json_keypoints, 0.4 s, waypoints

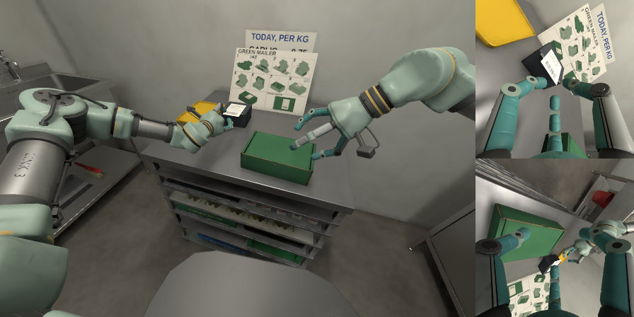R 506 -78 1028, 11 63 -77, 12 76 64, 87, tips 0 -52 146, 45 26 146, -45 26 146. L 727 200 956, 97 -13 -21, 21 -3 98, 30, tips 0 23 147, 20 -12 146, -20 -11 146. Base. Head 11 41. Camera 108 17 1302, 73 15 -66, 20 -98 0
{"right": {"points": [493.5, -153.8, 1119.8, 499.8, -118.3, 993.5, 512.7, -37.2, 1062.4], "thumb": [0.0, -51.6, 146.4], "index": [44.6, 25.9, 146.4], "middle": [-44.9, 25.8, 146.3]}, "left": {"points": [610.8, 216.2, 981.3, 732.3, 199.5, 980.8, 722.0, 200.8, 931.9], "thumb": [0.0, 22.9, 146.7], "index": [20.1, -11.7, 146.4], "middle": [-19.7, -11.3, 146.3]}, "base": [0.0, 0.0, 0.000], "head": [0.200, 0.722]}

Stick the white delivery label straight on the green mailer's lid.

{"right": {"points": [575.6, -213.0, 1112.8, 582.8, -171.4, 991.4, 595.1, -102.4, 1050.4], "thumb": [0.0, -43.3, 146.4], "index": [37.5, 21.1, 146.4], "middle": [-38.8, 22.0, 146.3]}, "left": {"points": [661.9, 209.0, 946.2, 783.4, 192.7, 946.2, 773.2, 194.0, 896.8], "thumb": [0.0, 23.4, 146.8], "index": [20.3, -11.9, 146.5], "middle": [-20.1, -11.6, 146.7]}, "base": [0.1, 0.1, 0.000]}
